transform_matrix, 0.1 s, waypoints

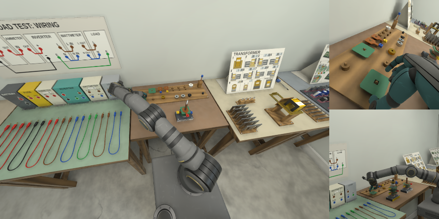R 589 223 42, 39 -1 -92, -2 -100 0, 39, tips 13 4 97, 13 75 98, 5 36 63. Base. Head -10 52. Camera 14 147 613, 61 -11 -79, -17 -99 0
matrix: 0.922 -0.017 0.386 0.589 -0.014 -1.000 -0.010 0.223 0.386 0.004 -0.923 0.042; gripper: 0.039; thumb: 0.013 0.004 0.097; index: 0.013 0.075 0.098; middle: 0.005 0.036 0.063
base: 0.000 0.000 0.000
head: -0.173 0.909

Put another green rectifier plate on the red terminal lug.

matrix: 0.921 -0.013 0.390 0.597 -0.012 -1.000 -0.006 0.214 0.390 0.001 -0.921 0.026; thumb: 0.013 0.003 0.098; middle: 0.004 0.036 0.062
